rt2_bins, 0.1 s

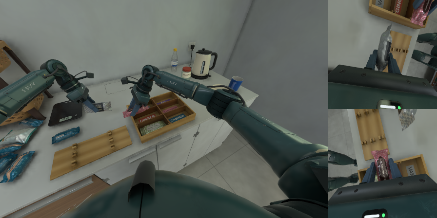R 514 92 1049, -18 53 -83, 95 31 -1, 36. L 549 269 1059, -9 -36 -93, -93 -31 21, 28. Base. Head -8 44. Camera 111 -11 1433, 71 -10 -69, -14 -99 0

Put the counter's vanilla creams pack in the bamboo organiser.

0 128 128 128 128 128 128 174 128 128 128 128 128 128 193 133 115 129 128 128
